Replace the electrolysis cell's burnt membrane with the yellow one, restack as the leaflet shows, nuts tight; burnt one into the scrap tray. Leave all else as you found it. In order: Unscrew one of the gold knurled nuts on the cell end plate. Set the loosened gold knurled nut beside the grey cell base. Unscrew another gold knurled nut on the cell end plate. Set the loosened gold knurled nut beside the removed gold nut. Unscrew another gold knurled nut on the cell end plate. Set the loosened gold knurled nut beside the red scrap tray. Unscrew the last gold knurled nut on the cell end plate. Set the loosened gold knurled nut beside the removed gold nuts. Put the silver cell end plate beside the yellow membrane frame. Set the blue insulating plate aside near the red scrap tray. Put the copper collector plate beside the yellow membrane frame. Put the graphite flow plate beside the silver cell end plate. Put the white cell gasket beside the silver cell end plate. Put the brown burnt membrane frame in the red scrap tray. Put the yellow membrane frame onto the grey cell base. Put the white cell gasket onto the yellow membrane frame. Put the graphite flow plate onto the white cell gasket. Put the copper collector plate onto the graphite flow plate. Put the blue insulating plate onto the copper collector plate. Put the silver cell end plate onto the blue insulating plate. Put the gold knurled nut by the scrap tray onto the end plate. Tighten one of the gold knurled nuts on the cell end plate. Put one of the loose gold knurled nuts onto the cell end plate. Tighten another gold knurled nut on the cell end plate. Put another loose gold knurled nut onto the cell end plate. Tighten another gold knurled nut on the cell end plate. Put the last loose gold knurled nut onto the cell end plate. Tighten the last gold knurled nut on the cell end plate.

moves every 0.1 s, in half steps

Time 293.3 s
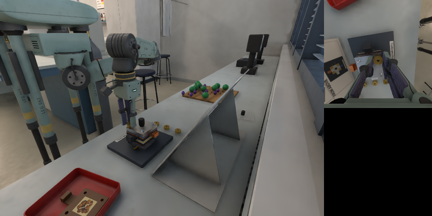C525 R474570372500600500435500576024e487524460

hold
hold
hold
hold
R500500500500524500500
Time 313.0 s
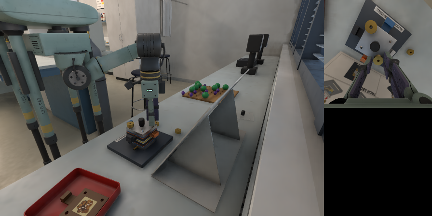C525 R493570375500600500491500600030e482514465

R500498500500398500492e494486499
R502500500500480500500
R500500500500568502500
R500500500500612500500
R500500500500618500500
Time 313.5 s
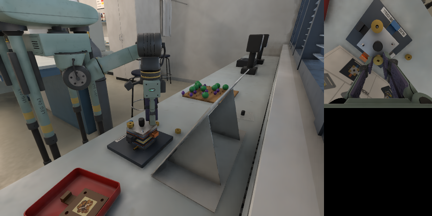C525 R493570375500600500497500600025e483518465

R500502500500616500496
R500502500500618500500
R500502500500618500500
R500502500500602500510
R500502500500518500505
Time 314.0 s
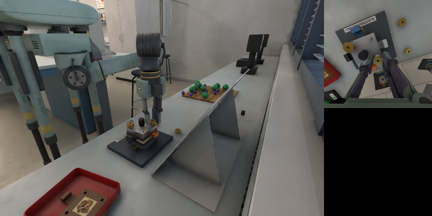C525 R493570375500600500586500551025e486528463

R500500500500430500500e492474506
R498498500500390500500
R500500498500382500500
R500500498498384500500
R502500500498380500500
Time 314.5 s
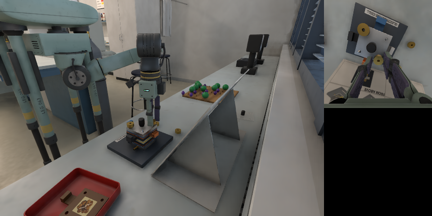C525 R493570375500600500513500599030e484519464

R500498502500380500500
R500498500500396500492
R500500500500482500500
R500500500500570502500e508522502
R500502500500612502500
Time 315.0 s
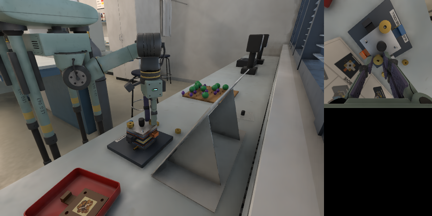C525 R493570375500600500475500597025e482516465

R498502500500616500500
R498502500500620500496
R498502500500618500500
R498502500500620500500
R500502500500610500500
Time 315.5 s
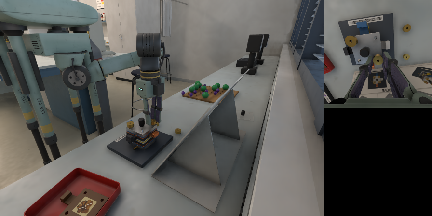C525 R493570375500600500576500565024e486526463

R500502500500568502500
hold
R500502500500504500500
hold
hold
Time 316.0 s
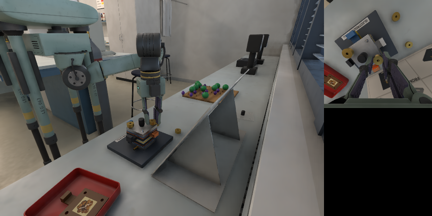C525 R493570375500600500592500539024e487529463

R500502500500450500510
R500500500500400500505
R500500500500382500500e488460509
R500500500500384500500
R500500500500382500500
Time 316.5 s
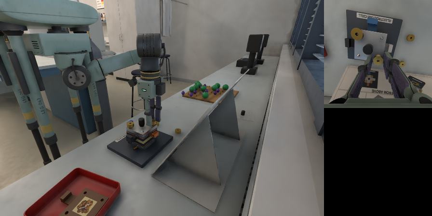C525 R493571375500600500534500594029e485522464

R502498500500382500500
R500498500500382500500
R500498500498398500492
R500500500498482500500
R500500500500570500500
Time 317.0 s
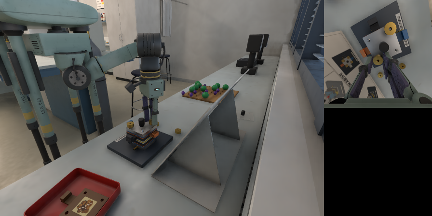C525 R493570375500600500456500590025e482514465

R500502500500612500500
R500502500500620500500e513536497
R500502500500618500496
R500502500500618500500
R500502500500616500500
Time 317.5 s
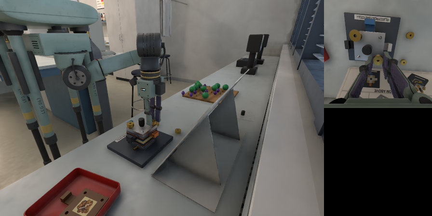C525 R493570375500600500560500580024e485524464

R500502500500600500510
R500502500500520500505
R500500500500432500500
R498498500500390500500
R500500500500382500500
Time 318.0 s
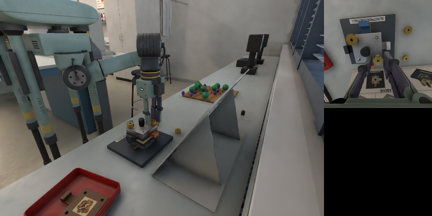C525 R493570375500600500555500584029e485524464

R502500500500382500500
R502498500500382500500e485456505
R500500500500380500500
R500500500500396500492
R500500500500480500500
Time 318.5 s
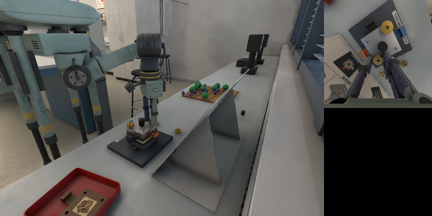C525 R493570375500600500453500588028e482513464

R500500500498570500500
R498500500498612501500
R498500500500618500500
R498500500500620500496
R498500500500618500500
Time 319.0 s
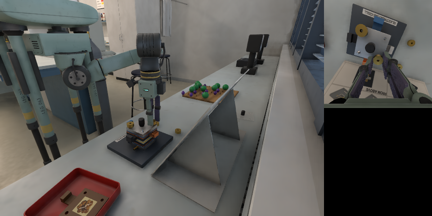C525 R493570375500600500540500592024e485523464

R500500500500618500500e510530494
R500500500500602500510
R500500500500518500505
R500500500500432500500
R498500500500388500500
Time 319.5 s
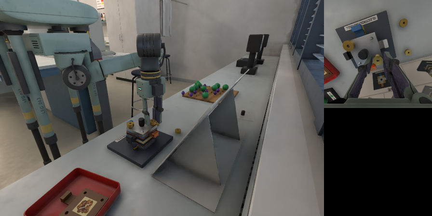C525 R493570375500600500572500569029e486526464

R500500500500380500500
R502500500500382500500
R500498500500384502500
R500498500500380502500e483454504
R500500500500400500492
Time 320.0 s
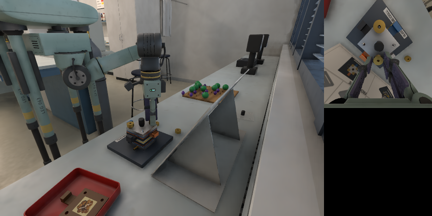C525 R493570375499600500469500595029e482515465

R500500500500480500500
R500500500498570500500
R500500500498612500500
R500500500500618500500
R500500500500618500496
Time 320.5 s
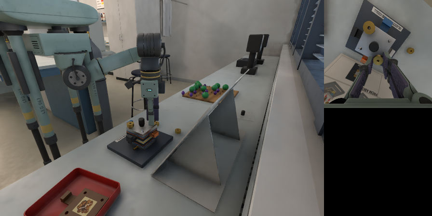C525 R493570375500600500518500598024e484521464

R500500500500620500500
R500500500500618500500
R500500500500600500510
R500500500500520500505e495484503
R500502498500432500500e481436510
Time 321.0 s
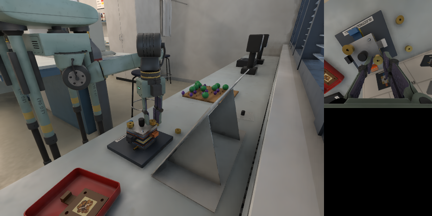C525 R493570375500600500583500555029e486526463

R498500500500390500500
R500498500498382500500e486464507
R502500500498382500500
R500500500500382500500
R500500500500382500500e487470501
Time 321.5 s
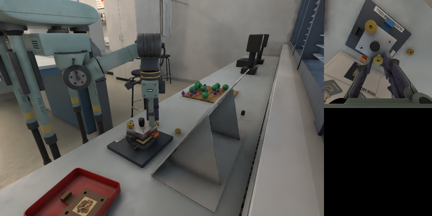C525 R493571375500600500491500600029e482514465

R500498500500398500492e494486501
R502500500500482500500
R500500500500568500500
R500500500500610500500
R500500500500620502500
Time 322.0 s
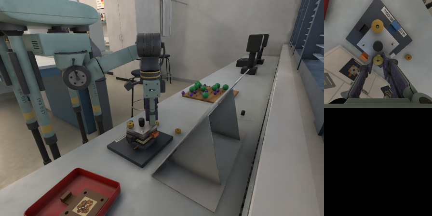C525 R493570375500600500495500600025e483517465

R500502500500620500496
R500502500500620500500
R500502500500618500500
R500502500500608500500
R500502500500570500500
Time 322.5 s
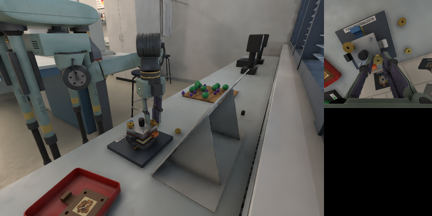C525 R493570375500600500587500549024e487528463

hold
hold
R500502500500500500500
hold
R500502500500492500510
R500500500500450500505
